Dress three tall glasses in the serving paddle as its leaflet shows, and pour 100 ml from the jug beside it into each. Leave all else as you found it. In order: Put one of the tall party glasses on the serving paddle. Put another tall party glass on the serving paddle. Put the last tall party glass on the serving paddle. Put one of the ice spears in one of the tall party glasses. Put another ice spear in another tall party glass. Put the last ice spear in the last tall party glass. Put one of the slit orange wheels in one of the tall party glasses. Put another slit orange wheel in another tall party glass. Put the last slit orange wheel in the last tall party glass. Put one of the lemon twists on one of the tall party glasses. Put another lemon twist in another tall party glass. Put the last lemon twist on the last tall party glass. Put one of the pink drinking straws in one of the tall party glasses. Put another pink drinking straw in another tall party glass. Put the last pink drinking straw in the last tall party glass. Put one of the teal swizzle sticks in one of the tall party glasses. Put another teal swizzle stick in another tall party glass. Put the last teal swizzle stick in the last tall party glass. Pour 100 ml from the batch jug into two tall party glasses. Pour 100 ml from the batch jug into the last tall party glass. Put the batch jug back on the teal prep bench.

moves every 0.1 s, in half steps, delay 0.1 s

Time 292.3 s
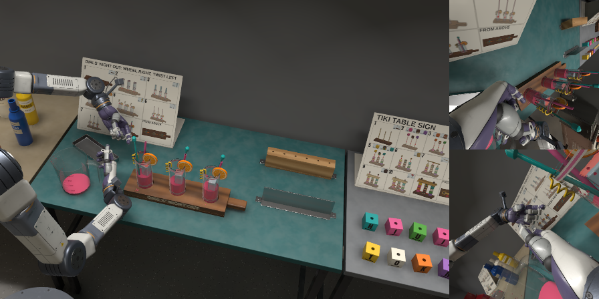C545 R399787516411485542542504591000t565595580i523581604m505584611r487579606l468569591e409763403 L425778536535511407453416473027t515482624i515424626m507456574r490460566l479461559e328722536

R515428499 L500500500
R508420495e535486464
R501416481e535484453
R493422463e530482439
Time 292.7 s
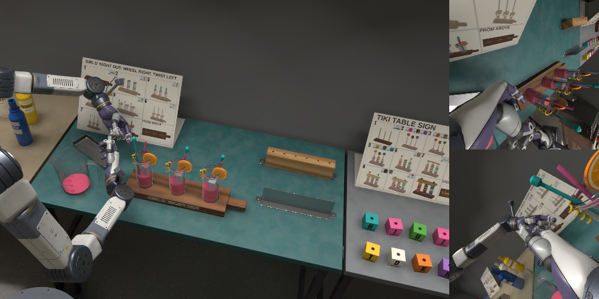C545 R401772516410485542542504591000t565595580i523581604m505584611r487579606l468569591e414761398 L425778536535511407453416473027t515482624i515424626m507456574r490460566l479461559e328722536

R478434434e514482418
R468446415e502478405
R463452407e494474402
R465460416e493472412
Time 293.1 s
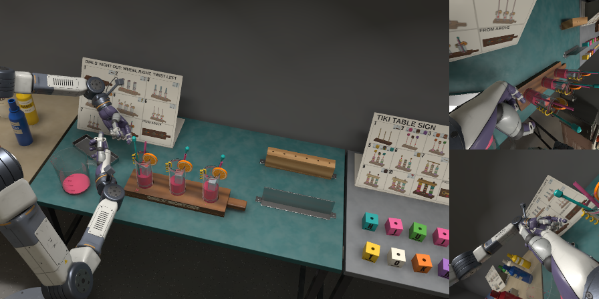C545 R397759502411486542542504591000t564595580i523581604m505584611r487579606l468569591e419757382 L425778536535511407453416473027t515482624i515424626m507456574r490460566l479461559e328722536

R475470437
R485482460
R494492483
hold
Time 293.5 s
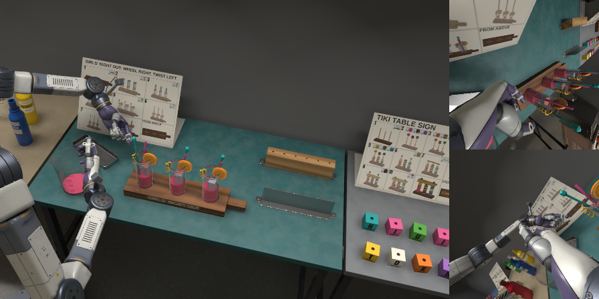C545 R392754491411485543542504590000t564595580i523581604m505584611r487579606l468569591e417752368 L425778536535511407453416473027t515482624i515424626m507456574r490460566l479461559e328722536

hold
hold
hold
hold
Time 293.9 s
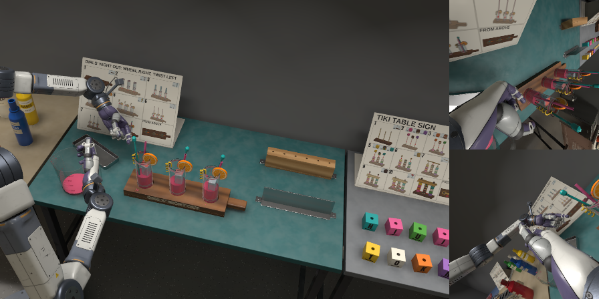C545 R392754490411485542542504591000t564595580i523581604m505584611r487579606l468569591e417752367 L425778536535511407453416473027t515482624i515424626m507456574r490460566l479461559e328722536

hold
hold
hold
hold
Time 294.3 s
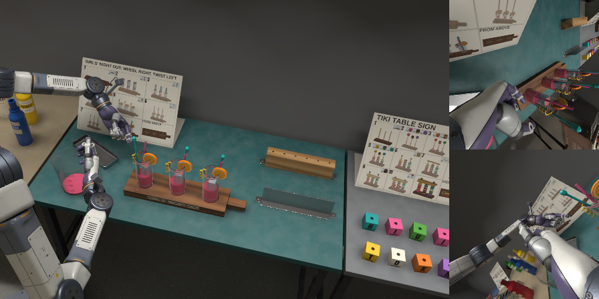C545 R392754490411485542542504591000t564595580i523581604m505584611r487579606l468569591e417752367 L425778536535511407453416473027t515482624i515424626m507456574r490460566l479461559e328722536

hold
hold
hold
hold
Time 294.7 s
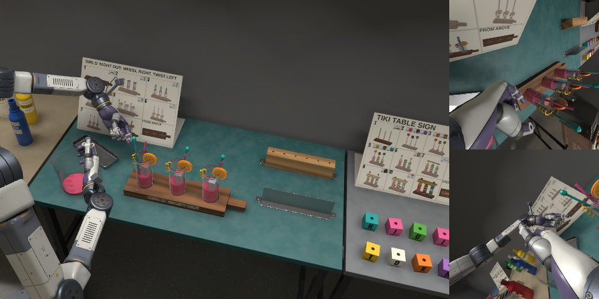C545 R392754490411485542542504591000t564595580i523581604m505584611r487579606l468569591e417752367 L425778536535511407453416473027t515482624i515424626m507456574r490460566l479461559e328722536

hold
hold
hold
hold
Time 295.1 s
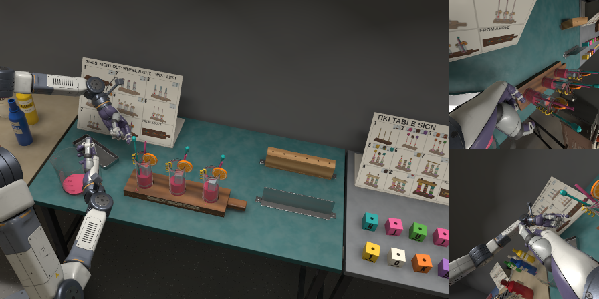C545 R392754490411485542542504591000t564595580i523581604m505584611r487579606l468569591e417752367 L425778536535511407453416473027t515482624i515424626m507456574r490460566l479461559e328722536

done
